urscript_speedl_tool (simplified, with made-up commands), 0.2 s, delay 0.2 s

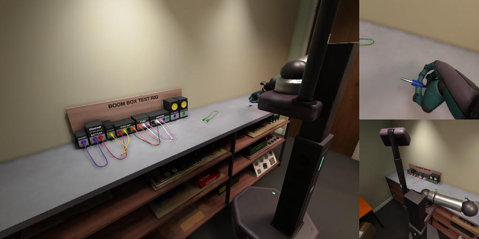R 637 444 1408, -32 93 -19, -42 3 91, 1, tips 18 35 106, 20 57 108, 7 45 62, -10 43 55, -22 43 50. Base. Camera 515, -1 38 92, 100 3 0

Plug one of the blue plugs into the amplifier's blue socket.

speedl(in_tool([0.247, -0.080, -0.006, -0.27, 0.17, 0.94]), a=5)
rq_move(255)
set_thumb([0.005, 0.026, -0.022])
set_index([0.006, -0.016, -0.018])
set_middle([0.000, 0.000, 0.000])
set_ring([0.000, 0.000, 0.000])
set_little([0.000, 0.000, 0.000])
set_base([0.000, 0.000, 0.00])
